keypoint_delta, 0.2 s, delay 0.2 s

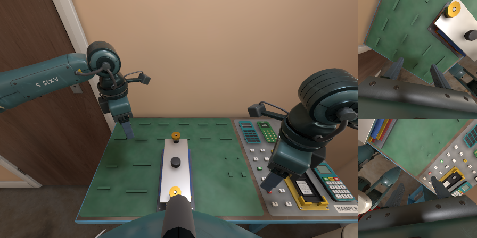R 215 332 177, 2 100 0, 59 -1 81, 70. L -159 340 333, 1 100 1, 41 1 -91, 70. Base. Head 0 43. Camera 503, 0 68 73, 100 0 0

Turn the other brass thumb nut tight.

R500500500500500500500500500 L448495497500499500500500500 B500500500
